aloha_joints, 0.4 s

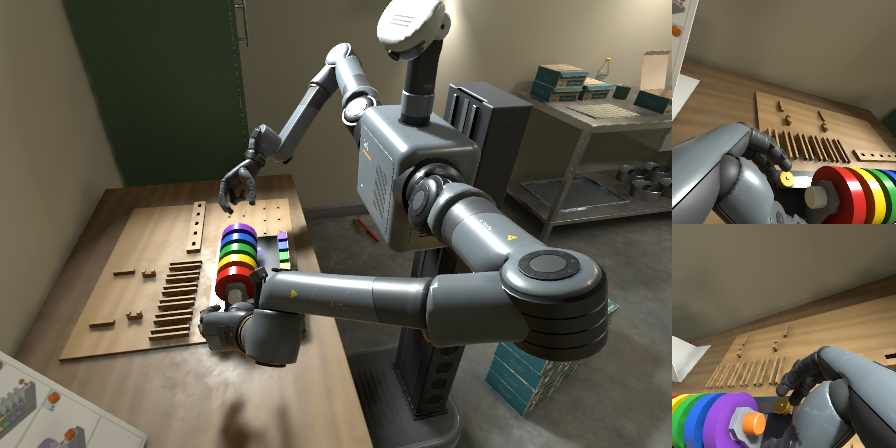R joints 56 115 -96 135 9 14 142, 435 -205 129, -8 85 -52, 96 -6 -26, 48, tips 17 14 124, 26 79 125, 6 79 125, -13 40 67. L joints 24 104 -39 133 136 -20 31, 457 179 124, -18 -84 -51, -96 6 26, 50, tips 16 -14 124, 27 -81 125, 6 -79 125, -13 -40 67. Torso joints 636. Base. Camera 394 718 673, -20 -80 -56, -97 23 2
[0.418, 1.824, -0.673, 2.315, 2.370, -0.348, 0.535, 0.52, 0.016, -0.014, 0.124, 0.027, -0.081, 0.125, 0.006, -0.079, 0.125, -0.013, -0.040, 0.067, 0.985, 2.003, -1.672, 2.354, 0.164, 0.253, 2.486, 0.51, 0.017, 0.014, 0.124, 0.026, 0.079, 0.125, 0.006, 0.079, 0.125, -0.013, 0.040, 0.067, 0.636, 0.000, 0.000, 0.000]

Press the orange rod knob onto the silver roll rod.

[0.491, 1.915, -0.633, 2.343, 2.253, -0.460, 0.677, 0.52, 0.017, -0.014, 0.124, 0.027, -0.079, 0.125, 0.006, -0.080, 0.125, -0.013, -0.040, 0.067, 0.877, 2.070, -1.417, 2.268, -0.318, 0.389, 2.997, 0.53, 0.017, 0.013, 0.124, 0.026, 0.080, 0.124, 0.006, 0.080, 0.125, -0.013, 0.040, 0.067, 0.636, 0.000, 0.000, 0.001]
